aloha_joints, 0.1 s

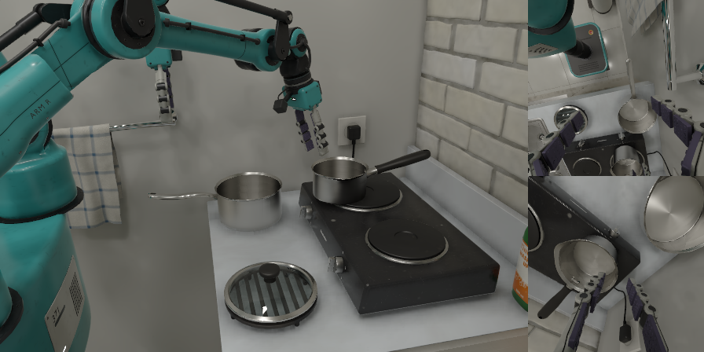R joints -42 62 104 -7 76 17, 642 327 200, 25 7 -97, -42 91 -4, 42. L joints 26 -17 113 0 90 -26, 300 310 315, 0 0 -100, 0 100 0, 116. Torso joints 294. Camera 370 -642 550, 13 91 -39, 98 -17 -6
[0.452, -0.301, 1.969, -0.001, 1.569, -0.452, 1.00, -0.727, 1.086, 1.808, -0.116, 1.333, 0.298, 0.37, 0.294]

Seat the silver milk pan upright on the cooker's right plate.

[0.453, -0.300, 1.970, -0.001, 1.570, -0.453, 1.00, -0.726, 1.100, 1.811, -0.116, 1.329, 0.298, 0.37, 0.294]
